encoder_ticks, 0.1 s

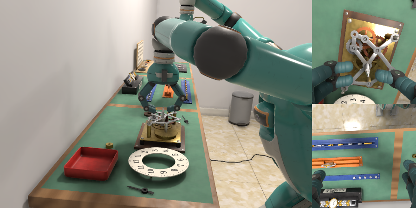R joints 150 98 -89 107 -61 110 134, 416 -338 213, 0 0 -100, 0 100 0, 126, tips 0 -75 146, 12 74 147, -12 74 147. L joints 127 60 -77 105 -73 92 -98, 479 96 81, 0 -1 -100, -99 -15 1, 32, tips 0 25 129, 12 -24 130, -12 -24 130. Torso joints 360. Base. Camera 445 903 355, 6 -95 -30, -100 -8 5
3759,3164,1035,3267,1352,3297,3574,126,0,-75,146,12,74,147,-12,74,147,3497,2732,1173,3242,1222,3093,934,32,0,25,129,12,-24,130,-12,-24,130,360,0,0,2048

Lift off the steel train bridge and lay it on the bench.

3759,3164,1035,3267,1352,3297,3574,126,0,-75,146,12,74,147,-12,74,147,3479,2731,1166,3254,1203,3076,941,31,0,25,129,12,-24,130,-12,-24,130,360,0,0,2048
